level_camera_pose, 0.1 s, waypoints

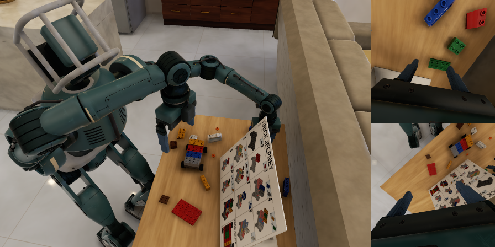R -36 527 493, 0 100 0, 56 0 83, 110. L 305 877 772, -1 100 0, 100 1 -4, 72. Base. Camera 929, -2 70 71, 100 3 0
R491632373500600500556500583110 L576719443499600500600501496072 B500500500

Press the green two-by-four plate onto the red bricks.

L582724440500600500600500496072 B500501500
